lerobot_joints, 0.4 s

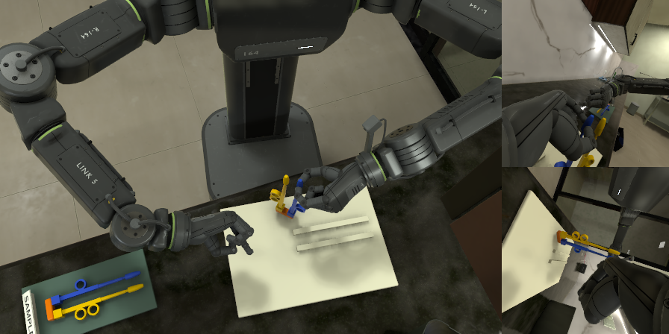R joints 112 55 -125 97 1 45 13, 542 -130 139, 63 62 -46, -68 73 5, 0, tips 19 38 68, 14 42 105, 5 36 63, -8 33 57, -19 32 50. L joints 97 48 -100 117 121 -13 38, 450 -30 178, -37 -81 -45, -89 45 -7, 2, tips 15 -28 90, 16 -47 91, 5 -37 56, -9 -35 51, -18 -34 45. Torso joints 655. Base. Camera 715 -152 898, -40 6 -91, 14 99 0
{"right_j1.pos": 112.3, "right_j2.pos": 55.2, "right_j3.pos": -125.5, "right_j4.pos": 97.3, "right_j5.pos": 0.6, "right_j6.pos": 45.0, "right_j7.pos": 13.4, "right_grip.pos": 0, "right_thumb_x.pos": 19.3, "right_thumb_y.pos": 38.4, "right_thumb_z.pos": 68.3, "right_index_x.pos": 14.2, "right_index_y.pos": 41.6, "right_index_z.pos": 105.0, "right_middle_x.pos": 4.8, "right_middle_y.pos": 36.4, "right_middle_z.pos": 62.9, "right_ring_x.pos": -8.1, "right_ring_y.pos": 33.4, "right_ring_z.pos": 56.9, "right_little_x.pos": -18.7, "right_little_y.pos": 32.4, "right_little_z.pos": 50.3, "left_j1.pos": 96.6, "left_j2.pos": 48.0, "left_j3.pos": -100.4, "left_j4.pos": 116.9, "left_j5.pos": 121.5, "left_j6.pos": -13.4, "left_j7.pos": 37.8, "left_grip.pos": 2, "left_thumb_x.pos": 15.1, "left_thumb_y.pos": -27.6, "left_thumb_z.pos": 90.4, "left_index_x.pos": 15.5, "left_index_y.pos": -46.7, "left_index_z.pos": 91.3, "left_middle_x.pos": 5.5, "left_middle_y.pos": -37.0, "left_middle_z.pos": 56.4, "left_ring_x.pos": -8.5, "left_ring_y.pos": -35.0, "left_ring_z.pos": 50.5, "left_little_x.pos": -17.8, "left_little_y.pos": -33.6, "left_little_z.pos": 45.4, "t1.pos": 654.9, "forward.pos": 0.0, "left.pos": 0.0, "turn_left.pos": 0.0}

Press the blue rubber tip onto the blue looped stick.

{"right_j1.pos": 113.5, "right_j2.pos": 66.5, "right_j3.pos": -122.5, "right_j4.pos": 117.6, "right_j5.pos": 10.9, "right_j6.pos": 23.7, "right_j7.pos": 20.9, "right_grip.pos": 0, "right_thumb_x.pos": 17.9, "right_thumb_y.pos": 37.0, "right_thumb_z.pos": 67.9, "right_index_x.pos": 14.0, "right_index_y.pos": 40.6, "right_index_z.pos": 105.3, "right_middle_x.pos": 4.8, "right_middle_y.pos": 36.4, "right_middle_z.pos": 62.8, "right_ring_x.pos": -8.2, "right_ring_y.pos": 33.3, "right_ring_z.pos": 56.3, "right_little_x.pos": -18.4, "right_little_y.pos": 32.5, "right_little_z.pos": 49.9, "left_j1.pos": 96.4, "left_j2.pos": 48.1, "left_j3.pos": -100.4, "left_j4.pos": 117.0, "left_j5.pos": 121.4, "left_j6.pos": -13.4, "left_j7.pos": 37.7, "left_grip.pos": 0, "left_thumb_x.pos": 14.7, "left_thumb_y.pos": -31.1, "left_thumb_z.pos": 89.3, "left_index_x.pos": 15.8, "left_index_y.pos": -43.5, "left_index_z.pos": 89.5, "left_middle_x.pos": 5.4, "left_middle_y.pos": -37.5, "left_middle_z.pos": 56.0, "left_ring_x.pos": -8.6, "left_ring_y.pos": -35.1, "left_ring_z.pos": 50.7, "left_little_x.pos": -17.4, "left_little_y.pos": -33.6, "left_little_z.pos": 45.4, "t1.pos": 654.8, "forward.pos": 0.0, "left.pos": -0.2, "turn_left.pos": 0.0}
